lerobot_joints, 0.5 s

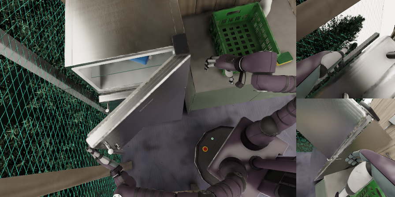R joints -46 -6 0 87 -39 84 37, 443 -155 1282, 0 0 -100, 100 0 0, 114, tips 15 -24 137, 21 109 141, 4 109 141, -13 110 136, -28 111 118. L joints 14 17 -20 69 101 53 -23, 704 409 1274, 57 -81 14, -78 -59 -20, 0, tips 72 -109 89, 22 -80 119, 5 -84 127, -13 -78 121, -31 -67 103. Torso joints 403. Camera 391 266 2145, 29 -14 -95, -78 -60 -15
{"right_j1.pos": -45.8, "right_j2.pos": -6.1, "right_j3.pos": -0.4, "right_j4.pos": 86.9, "right_j5.pos": -38.7, "right_j6.pos": 83.9, "right_j7.pos": 37.5, "right_grip.pos": 100, "right_thumb_x.pos": 15.1, "right_thumb_y.pos": -24.4, "right_thumb_z.pos": 137.4, "right_index_x.pos": 21.1, "right_index_y.pos": 109.2, "right_index_z.pos": 140.6, "right_middle_x.pos": 3.9, "right_middle_y.pos": 109.5, "right_middle_z.pos": 140.5, "right_ring_x.pos": -12.5, "right_ring_y.pos": 110.0, "right_ring_z.pos": 135.9, "right_little_x.pos": -28.1, "right_little_y.pos": 111.1, "right_little_z.pos": 118.1, "left_j1.pos": 14.2, "left_j2.pos": 17.1, "left_j3.pos": -19.7, "left_j4.pos": 68.8, "left_j5.pos": 100.7, "left_j6.pos": 53.2, "left_j7.pos": -22.6, "left_grip.pos": 0, "left_thumb_x.pos": 71.8, "left_thumb_y.pos": -108.8, "left_thumb_z.pos": 88.6, "left_index_x.pos": 22.4, "left_index_y.pos": -80.0, "left_index_z.pos": 118.9, "left_middle_x.pos": 4.9, "left_middle_y.pos": -83.9, "left_middle_z.pos": 126.6, "left_ring_x.pos": -13.0, "left_ring_y.pos": -77.9, "left_ring_z.pos": 120.5, "left_little_x.pos": -31.4, "left_little_y.pos": -67.3, "left_little_z.pos": 102.9, "t1.pos": 402.9}

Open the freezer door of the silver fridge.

{"right_j1.pos": -45.8, "right_j2.pos": -6.2, "right_j3.pos": -0.4, "right_j4.pos": 87.0, "right_j5.pos": -38.7, "right_j6.pos": 84.0, "right_j7.pos": 37.5, "right_grip.pos": 100, "right_thumb_x.pos": 15.1, "right_thumb_y.pos": -24.4, "right_thumb_z.pos": 137.4, "right_index_x.pos": 21.1, "right_index_y.pos": 109.2, "right_index_z.pos": 140.6, "right_middle_x.pos": 3.9, "right_middle_y.pos": 109.5, "right_middle_z.pos": 140.5, "right_ring_x.pos": -12.6, "right_ring_y.pos": 110.0, "right_ring_z.pos": 135.9, "right_little_x.pos": -28.1, "right_little_y.pos": 111.1, "right_little_z.pos": 118.2, "left_j1.pos": 21.1, "left_j2.pos": 32.3, "left_j3.pos": -16.4, "left_j4.pos": 38.6, "left_j5.pos": 98.2, "left_j6.pos": 75.7, "left_j7.pos": -6.7, "left_grip.pos": 0, "left_thumb_x.pos": 72.1, "left_thumb_y.pos": -108.6, "left_thumb_z.pos": 88.6, "left_index_x.pos": 22.4, "left_index_y.pos": -79.9, "left_index_z.pos": 118.9, "left_middle_x.pos": 4.9, "left_middle_y.pos": -83.7, "left_middle_z.pos": 126.6, "left_ring_x.pos": -13.0, "left_ring_y.pos": -77.7, "left_ring_z.pos": 120.5, "left_little_x.pos": -31.4, "left_little_y.pos": -66.8, "left_little_z.pos": 102.9, "t1.pos": 402.9}
